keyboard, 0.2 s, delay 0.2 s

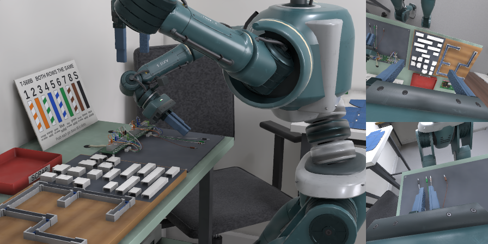R 7 539 1673, 76 59 -28, -34 0 -94, 11. L -109 250 1339, 0 100 0, -35 0 -94, 110. Base. Camera 1376, 0 29 96, 100 -1 0

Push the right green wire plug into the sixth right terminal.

-
